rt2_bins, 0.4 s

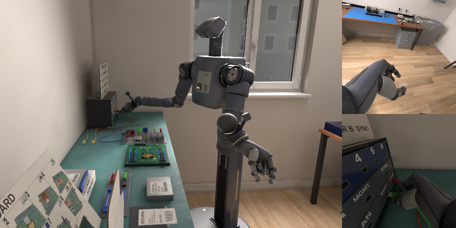R 319 -835 58, 65 -35 -68, -42 -91 6, 2, tips 17 36 124, 16 59 126, 7 46 62, -10 44 55, -22 42 50. L 339 646 170, 37 62 -70, 92 -34 19, 17, tips 15 -24 124, 15 -69 125, 6 -43 74, -9 -40 65, -22 -39 59. Base. Camera 979 1168 577, -48 -84 -25, -87 49 1

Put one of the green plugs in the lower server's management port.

0 130 127 128 124 137 130 255 126 128 128 128 128 128 128 128 128 128 128 128 128 128 128 128 128 128 128 128 128 210 128 128 128 128 128 128 128 128 128 128 128 128 128 128 128 128 128 128
